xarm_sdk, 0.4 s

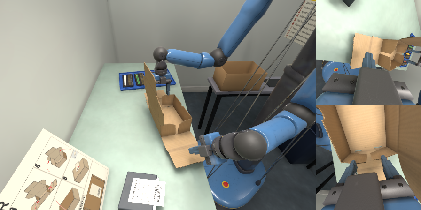R 531 -159 92, -3 17 -98, 98 18 1, 71. L 459 245 123, 40 -48 -78, 15 -81 57, 0. Base. Camera 639 563 635, -9 -75 -65, -99 11 2
right.set_servo_cartesian([530.8, -159.1, 91.9, 179.6, -10.0, 100.6])
right.set_gripper_position(644)
left.set_servo_cartesian([459.3, 245.5, 123.3, 144.1, -14.5, 20.7])
left.set_gripper_position(0)
base.move(0.0, 0.0, 0.0)

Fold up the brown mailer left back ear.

right.set_servo_cartesian([530.1, -166.4, 84.1, 180.1, -14.8, 100.5])
right.set_gripper_position(648)
left.set_servo_cartesian([458.9, 299.2, 74.4, 130.9, -12.6, 24.1])
base.move(-0.1, 0.0, 0.0)
